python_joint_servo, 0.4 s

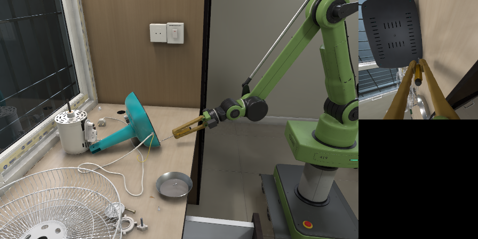R joints 70 28 146 -2 21 -96, 329 -779 53, 31 -88 -36, -27 28 -92, 8. Torso joints 14. Camera 1252 -644 606, -88 -12 -46, -13 99 0
arm.servo_j([1.214, 0.492, 2.551, -0.040, 0.365, -1.675])
arm.gripper.move(0.008)
torso.move(0.014)

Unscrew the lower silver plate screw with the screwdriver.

arm.servo_j([1.214, 0.502, 2.568, -0.041, 0.363, -0.893])
arm.gripper.move(0.000)
